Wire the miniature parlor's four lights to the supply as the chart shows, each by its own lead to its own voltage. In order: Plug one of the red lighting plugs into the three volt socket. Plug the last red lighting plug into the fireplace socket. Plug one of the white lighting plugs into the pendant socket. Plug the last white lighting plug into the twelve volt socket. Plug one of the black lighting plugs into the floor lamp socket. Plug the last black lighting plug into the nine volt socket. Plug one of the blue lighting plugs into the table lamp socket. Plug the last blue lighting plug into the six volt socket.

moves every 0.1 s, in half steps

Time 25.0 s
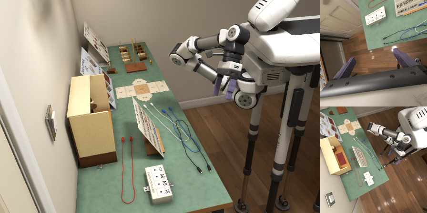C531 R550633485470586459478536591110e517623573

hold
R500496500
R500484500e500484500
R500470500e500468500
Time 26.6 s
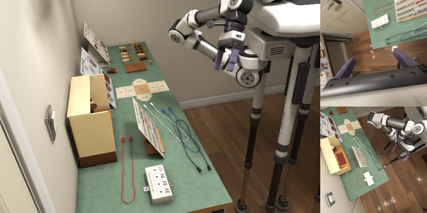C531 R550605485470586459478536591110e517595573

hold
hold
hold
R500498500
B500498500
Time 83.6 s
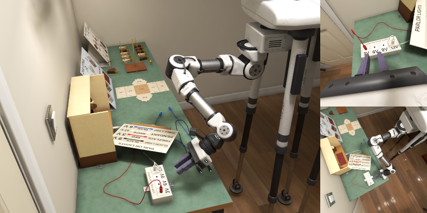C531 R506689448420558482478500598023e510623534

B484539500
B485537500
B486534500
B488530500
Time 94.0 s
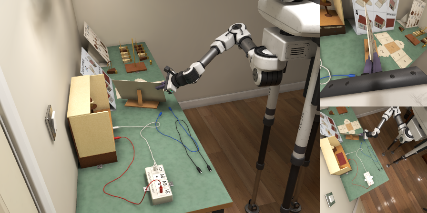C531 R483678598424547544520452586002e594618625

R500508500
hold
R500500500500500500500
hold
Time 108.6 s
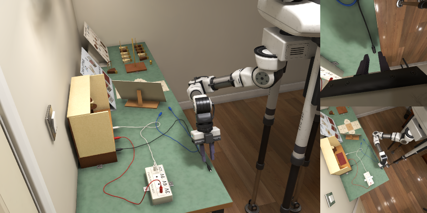C531 R538702476507594466597501523027e539673583

hold
R500502500500500500500
hold
hold
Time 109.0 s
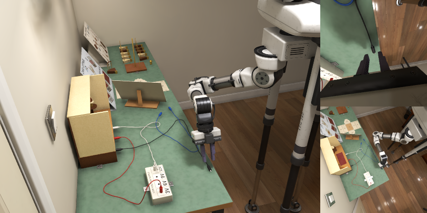C531 R538703476508594466597500522027e539673583

hold
R500502498492500497500
R502508498482500496500
R502520496474500494500
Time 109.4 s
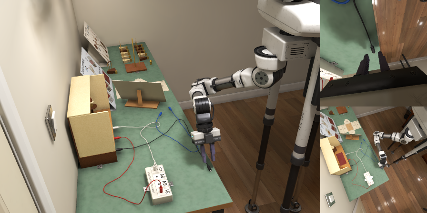C531 R539704476509590458597500523027e543676585

R501526494470500493500
R501528494474500494500
R500526496482500496500
R500522498490500497500
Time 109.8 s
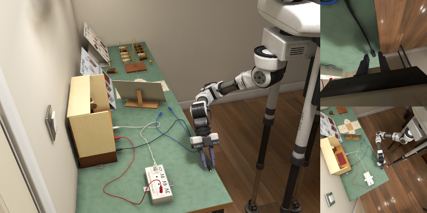C531 R539710475513581443597500523027e555687591

R500516500
R500510500
hold
hold
R500502500502500500473
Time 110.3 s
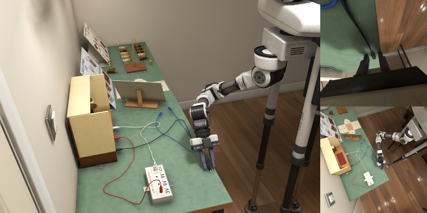C531 R539711475513581443597500523027e557688591

hold
hold
hold
hold
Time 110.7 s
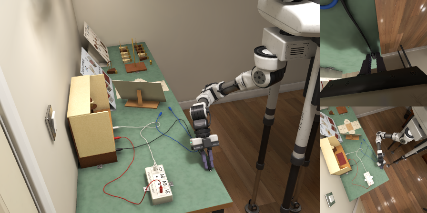C531 R539711475513581443597500523011e557688591

hold
hold
hold
R492486497506494503500
R485468493514486505500
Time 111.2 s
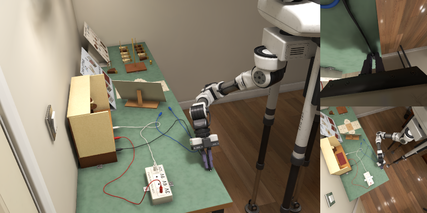C531 R538710475513582445597500524010e555687591

R475450490521478510500
R467440487527470514500
R461440485531464519500
R456446480532462523500
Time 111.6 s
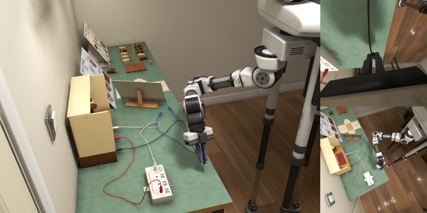C531 R531698472514593465589503545010e534669579

R454456480532460527500
R452468480532458531500e448418423
R450476480529458533500
R450480480527458534500
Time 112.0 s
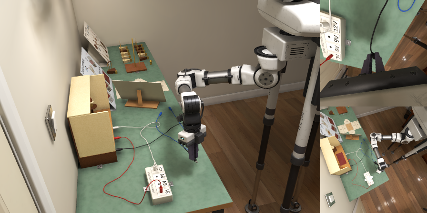C531 R521691467500600491569507572010e522650562

R450482480525460536500
R450482480523460538500
R448484479523458538500
R447484481521458540500
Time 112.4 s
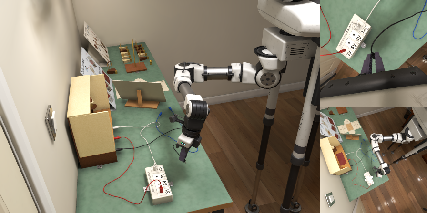C531 R509687463473596505541507591010e519636550

R450486480517458542500
R450490480514460543500
R447496483510460543500
R445504487508460543500
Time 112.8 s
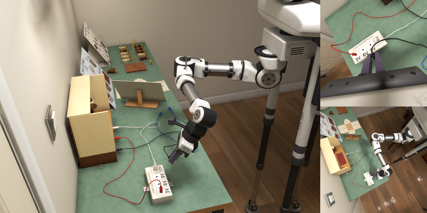C531 R498685458443582502510504599010e519628546

R446516493504462543500
R450528498501464538500
R460534503499472530500
R471534506498480520500
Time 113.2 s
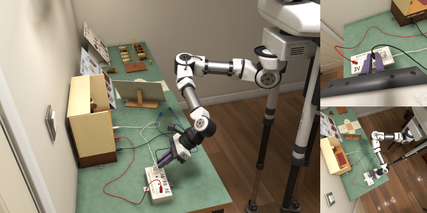C531 R487690458423563487483500599010e519627551

R486524505497488510500
R494512503498496504500
hold
R498500500500500500500
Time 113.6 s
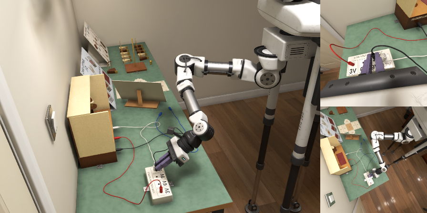C531 R485693458421559482478500598010e519629554

R500500500
hold
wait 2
R500510496500500504500
R501518492499500506500
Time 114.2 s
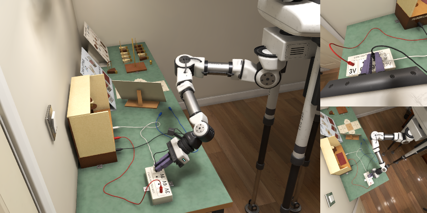C531 R485694458420557482478500598010e519630553

R501520492
R501516494500500502500
R500516498
R500520500
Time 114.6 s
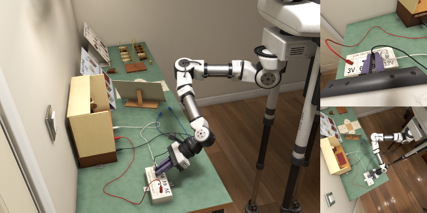C531 R485698457419556482478500598011e519633551

R500522500
R502524500
R500522500
R500520500
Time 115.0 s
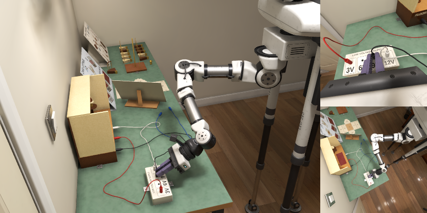C531 R485699457418554482478500598010e519635551

hold
hold
R500492500
R500470502e501472508
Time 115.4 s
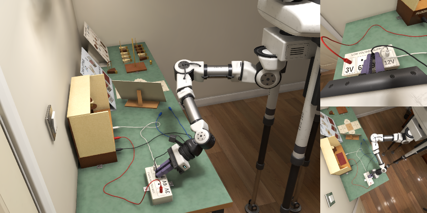C531 R485700457420557482478500598010e519635551

R499456510
R499454516
R499482512
R496496504
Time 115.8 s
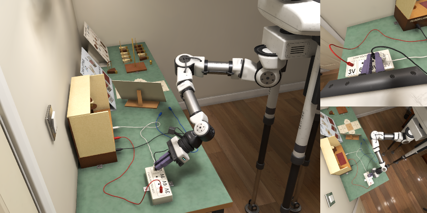C531 R485693459419556482478500598010e519630554

hold
hold
hold
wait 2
R503510494500500498500
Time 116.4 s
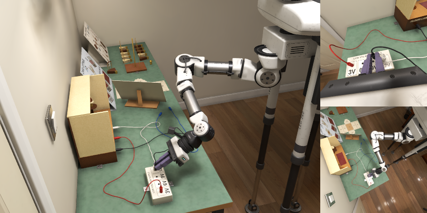C531 R485693459419556482478500598010e519630554

R503518488500498496500
R501520488502498496500
R501518494502500496500
R502516498
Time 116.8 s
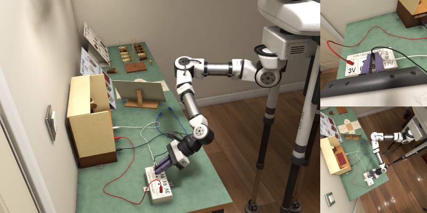C531 R485697457421558482477499597010e519632552

R502518500
R500522500
R502524500
R500522500500500498500
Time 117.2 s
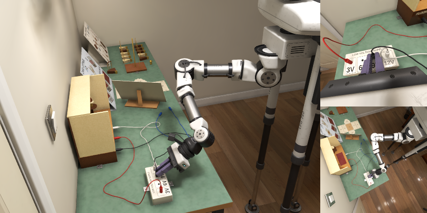C531 R485699457420557482478500597011e519634551

hold
hold
hold
hold
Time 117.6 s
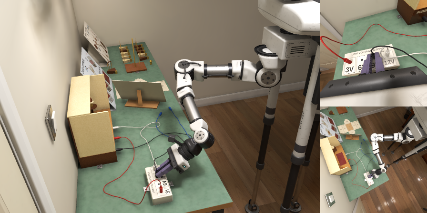C531 R485700457420557482478500597010e519635551

hold
R502504500
R502498500
hold
R502496500
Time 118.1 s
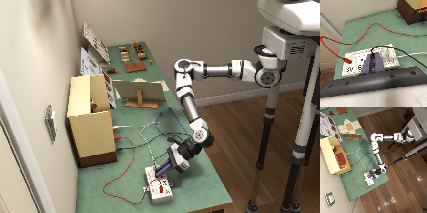C531 R485700457421559482478500597010e519635551

hold
hold
R500500500
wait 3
R500500500500500500513
hold
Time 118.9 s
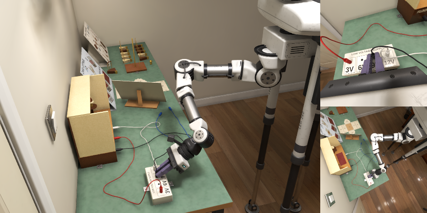C531 R485700457421559482477500597010e519635551

hold
hold
hold
hold
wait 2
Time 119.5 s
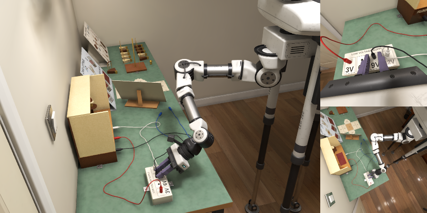C531 R485700457421559482477500597023e519635551

R522486506500500500503
R543472512
R563456519500498498500
R570450530503496492500e508460529
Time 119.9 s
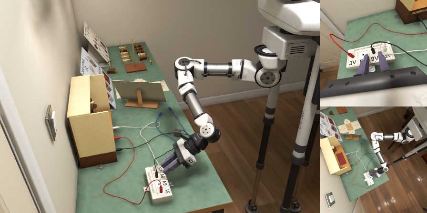C531 R493695459422559481476500597026e519632554

R555460561508488481500
R532474591511480471500
R511490609513478467500
R496502614515476465500
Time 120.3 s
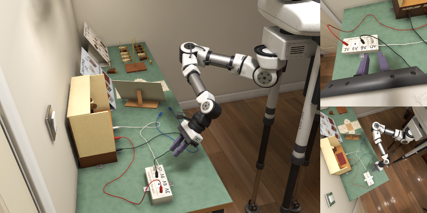C531 R502689477436574477465498593026e528621577

R488510615517476465500
R484514617519476467500e579446587
R482514617519476469500
R482514617518476471500
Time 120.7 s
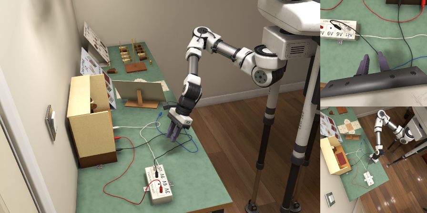C531 R499691502460589479447497585026e545611597

R482516619520476472500
R480518619522476472500
R480518619524476474500
R482516619524476474500
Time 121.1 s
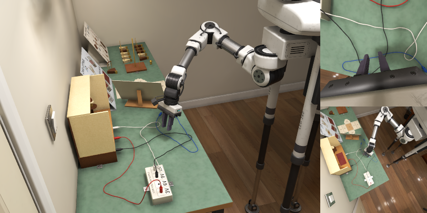C531 R494695528483598489432496574026e554608604

R482516619524476474500
R480518617526474476500
R480518619528474476500
R480516619528474476500
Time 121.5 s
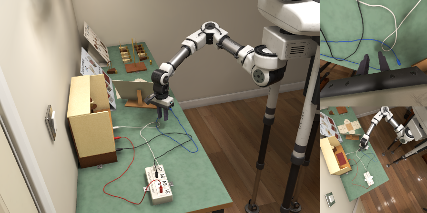C531 R490698554502600506419498559026e554609605

R480516613528476478500
R483516603528478482500
R485514583523480488500
R489510561519486492500
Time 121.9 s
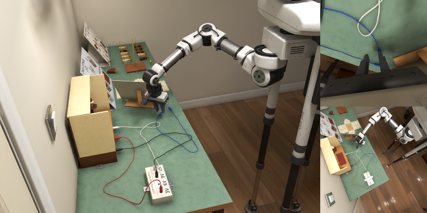C531 R487702576513596525411500545026e551610603

R493506536512492495500
R497502516506496499500
hold
hold
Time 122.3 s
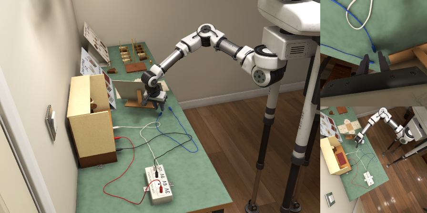C531 R486702581514594531409500541026e550611602

hold
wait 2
R500508502504496498500
R500516504508494495500
R500526504510494495500
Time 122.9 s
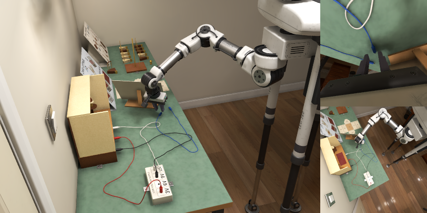C531 R486704581515593534408500539026e549611601

R500532504512494497500
R500530504508494497500
R500524504504496498500
R500518504
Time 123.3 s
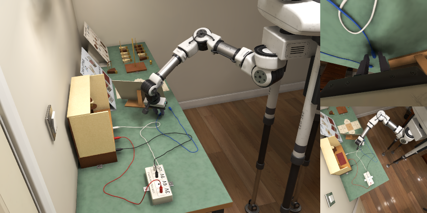C531 R486710582516590540407500536026e545615599

R500514500502500500500
R500508500
hold
R500504500498500500474
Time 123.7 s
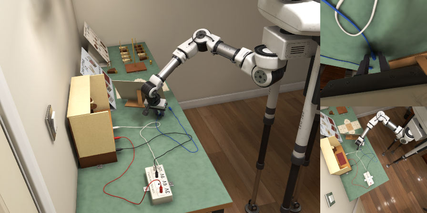C531 R486712583515590541407500536026e544615598

hold
hold
hold
R502504498
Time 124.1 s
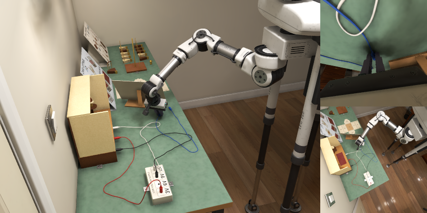C531 R486712582515590541407500535011e545615599

R500504500
hold
hold
R492486497500490500500
R481466492500480500500
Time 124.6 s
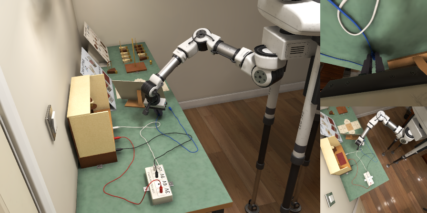C531 R484710582513590542405500531011e545615599

R471446486498468500500
R462436481496458500500e510476501
R455440482496448498500e511494509
R451452486498444498500e509494507
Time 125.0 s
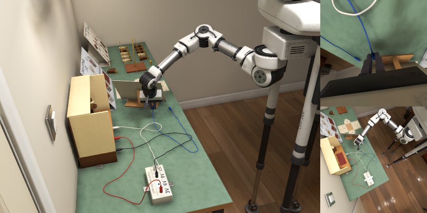C531 R476697578500591542400501497011e547610599

R449468488498442500500
R447482487498440498500
R449492490500438496500
R449496492500438496500
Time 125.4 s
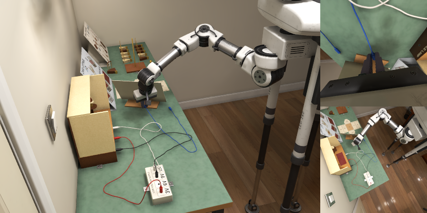C531 R464693576483591537412503453011e547610599

R449496492500440496500
R449498492502440496500
R447502491504440496500
R449504492506440497500
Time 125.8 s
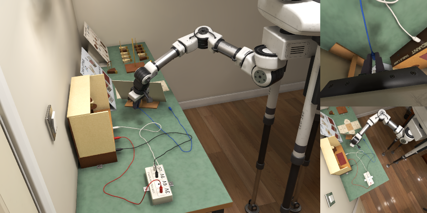C531 R453693574471591529442507419011e546612599

R449504492508440499500
R449508492510440501500
R449516492510440501500
R449526492510440501500
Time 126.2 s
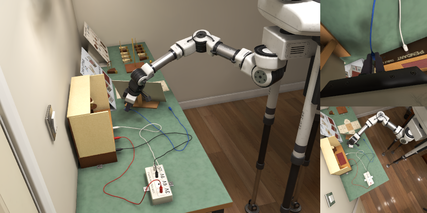C531 R441696572460590520484514402010e544616598

R453540492510444501500
R458548492510450503500e483534491
R468548495508460503500
R478540496504472502500
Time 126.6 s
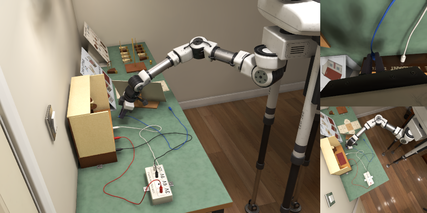C531 R433706571454588510517520404010e540624596

R486526497502484502500
R494512499
R498504500500498500500
hold
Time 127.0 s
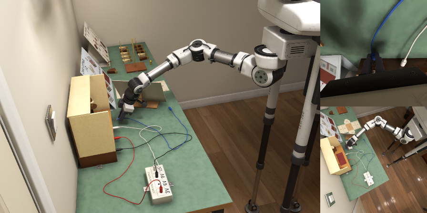C531 R432708571453588508522521405010e540627596

hold
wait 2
R490496503
R479492506
R476494504
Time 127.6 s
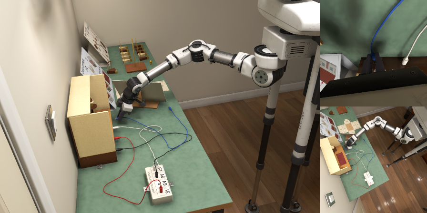C531 R429707571453588508522521405010e539628595

R480496500
R482498498
R480498496
R480500496
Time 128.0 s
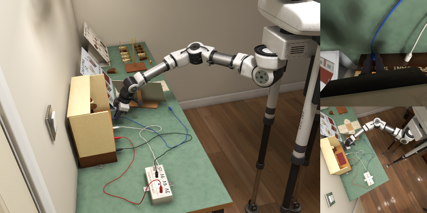C531 R426707571453588508522521405010e536630592

R476500496
R480500496
hold
hold
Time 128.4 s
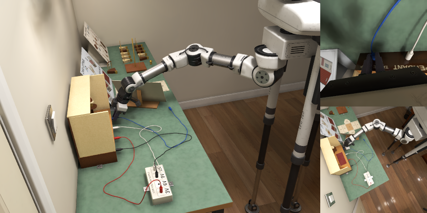C531 R424707571454588508522520405010e535631590

R498500500
R504500500
R506500501
hold
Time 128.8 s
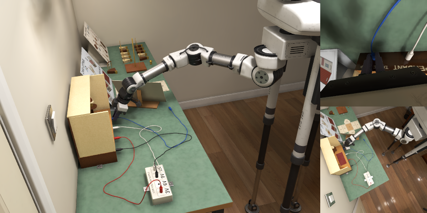C531 R424707571452587508522521405010e535630591

hold
R500498500500500500500
hold
hold
hold
R500500500
hold
hold
hold
R500500500500500500513
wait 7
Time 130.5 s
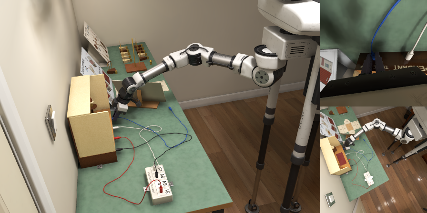C531 R424707571452587508522521405014e535630591

hold
hold
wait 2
R516482499500500500503
R534464499500504498500
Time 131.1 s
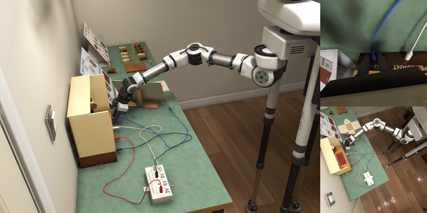C531 R425706570452588508522521405023e536629592

R554454503498516498500
R570458504494530497500
R583474511492542497500
R591488516490548497500
